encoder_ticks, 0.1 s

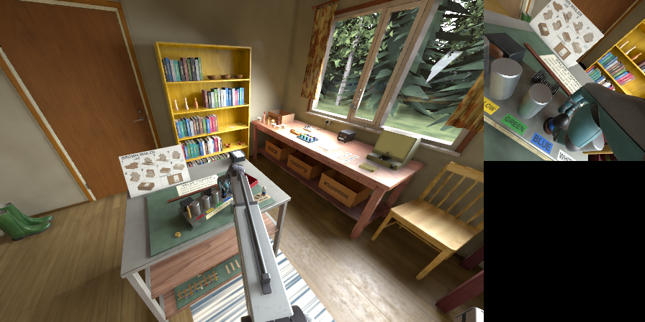R joints 30 92 155 23 -62 -40, 709 -292 116, 0 0 -100, 100 9 0, 29, tips 16 26 122, 23 68 123, 7 70 123, -9 32 78, -18 32 70. Torso joints 588. Base. Camera 24 113 797, 67 -54 -51, -63 -78 0
2388,3095,155,2306,1340,1590,29,16,26,122,23,68,123,7,70,123,-9,32,78,-18,32,70,588,0,0,2048

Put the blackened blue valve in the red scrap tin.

2388,3093,155,2306,1342,1589,21,15,30,122,23,61,122,7,66,123,-9,32,77,-18,33,70,588,0,0,2048
